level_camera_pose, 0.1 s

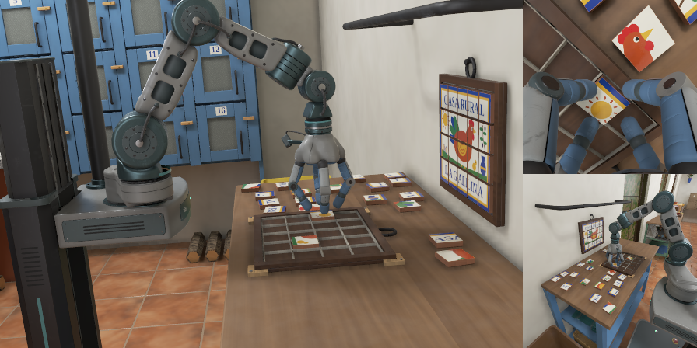R 111 359 1238, 0 100 0, 100 0 2, 46, tips 0 -33 158, 33 0 158, 0 32 158, -33 0 157. Base. Camera 1224, -2 22 97, 100 8 0
R528590559500600500600500502046t500500500i500500500m500500500r500500500 B500500500

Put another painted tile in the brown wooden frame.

R531587569500600500600500503047i500500499
